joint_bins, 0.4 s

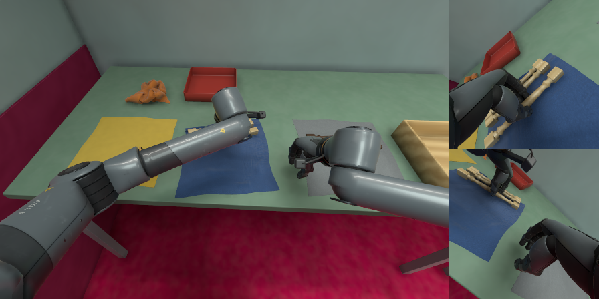R joints 27 85 -49 141 34 -62 73, 480 -206 63, 0 1 -100, 100 7 0, 32, tips 17 23 123, 26 71 125, 6 71 125, -15 71 121. L joints 55 22 -59 84 26 -82 72, 646 -13 25, -5 1 -100, -99 -11 5, 16, tips 16 -29 124, 25 -63 125, 6 -60 125, -13 -56 121. Torso joints 584. Base. Head 0 49. Camera 129 0 537, 66 0 -75, 0 -100 0

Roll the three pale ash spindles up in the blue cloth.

128 128 128 128 128 128 128 85 128 128 128 128 128 128 128 128 128 128 128 128 127 127 127 126 127 130 128 3 128 128 128 128 128 128 128 128 128 128 128 128 128 128 128 128 128 128
